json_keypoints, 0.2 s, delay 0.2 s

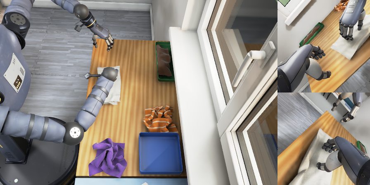R 469 177 777, 0 2 -100, -7 100 2, 51, tips 15 14 125, 21 80 126, 4 80 125, -13 80 122, -28 83 110. L 428 370 852, 0 -3 -100, -97 25 0, 56, tips 15 -12 124, 21 -82 125, 4 -82 125, -13 -83 122, -27 -85 109. Base. Camera 577 -668 1846, 4 59 -80, 100 0 5
{"right": {"points": [469.6, 174.7, 896.8, 471.8, 142.0, 776.1, 466.6, 212.7, 777.6], "thumb": [14.5, 14.0, 124.7], "index": [21.0, 79.9, 125.6], "middle": [3.8, 80.1, 125.5], "ring": [-12.8, 80.5, 121.8], "little": [-28.1, 82.5, 109.7]}, "left": {"points": [428.1, 374.4, 972.0, 391.0, 379.8, 851.9, 464.3, 360.9, 852.2], "thumb": [14.6, -11.6, 124.2], "index": [21.0, -82.3, 125.2], "middle": [3.8, -82.5, 125.1], "ring": [-12.6, -82.9, 121.5], "little": [-27.4, -85.3, 109.3]}, "base": [0.0, 0.0, 0.000]}

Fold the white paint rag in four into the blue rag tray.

{"right": {"points": [469.5, 174.3, 893.3, 471.6, 143.5, 772.6, 466.7, 210.2, 774.0], "thumb": [14.9, 17.6, 124.5], "index": [21.0, 75.9, 125.6], "middle": [3.8, 75.1, 125.5], "ring": [-12.7, 76.5, 121.8], "little": [-27.0, 80.5, 109.7]}, "left": {"points": [428.1, 374.3, 972.0, 390.8, 379.8, 851.9, 464.4, 360.8, 852.3], "thumb": [14.7, -11.4, 124.2], "index": [21.0, -82.5, 125.2], "middle": [3.9, -82.7, 125.1], "ring": [-12.6, -82.5, 121.5], "little": [-27.4, -84.8, 109.4]}}
